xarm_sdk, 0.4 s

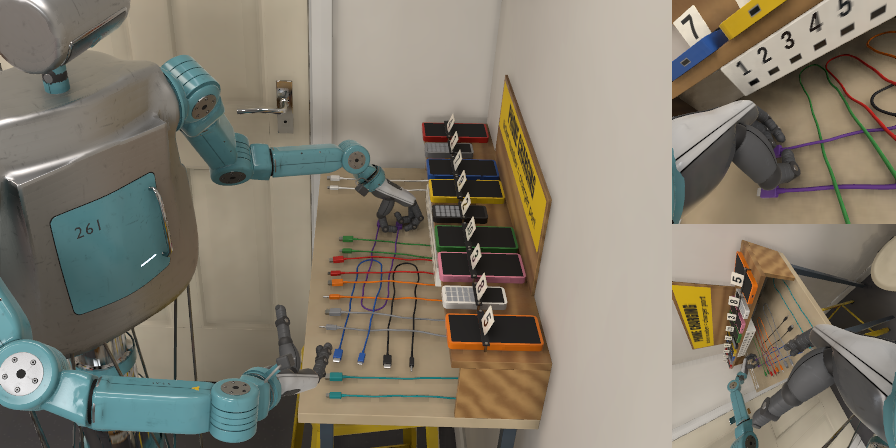R 432 124 202, -59 78 21, 35 48 -80, 96, tips 15 -12 123, 21 106 124, 4 106 125. L 199 692 -5, 17 -12 -98, -58 -81 -1, 7, tips 18 -31 106, 18 -63 107, 6 -43 75. Base. Camera 1118 -572 1072, -55 62 -56, 75 67 0
right.set_servo_cartesian([431.7, 123.8, 201.5, -75.6, -34.2, 29.2])
right.set_gripper_position(850)
right.move_thumb(15.1, -12.0, 123.1)
right.move_index(21.2, 105.6, 124.2)
right.move_middle(4.1, 106.3, 125.3)
left.set_servo_cartesian([199.0, 691.6, -4.9, -179.6, -12.1, -35.8])
left.set_gripper_position(62)
left.move_thumb(18.0, -31.0, 105.7)
left.move_index(17.8, -62.6, 107.4)
left.move_middle(6.2, -43.3, 74.6)
base.move(0.0, 0.0, 0.0)

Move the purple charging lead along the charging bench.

right.set_servo_cartesian([432.1, 124.8, 201.1, -75.6, -34.1, 29.2])
right.move_thumb(15.0, -12.0, 123.1)
left.set_servo_cartesian([198.3, 690.8, -6.9, -179.9, -12.1, -35.4])
left.set_gripper_position(0)
left.move_thumb(18.3, -40.5, 102.2)
left.move_index(19.3, -54.1, 103.9)
left.move_middle(6.2, -43.3, 71.6)
base.move(0.1, 0.0, 0.0)
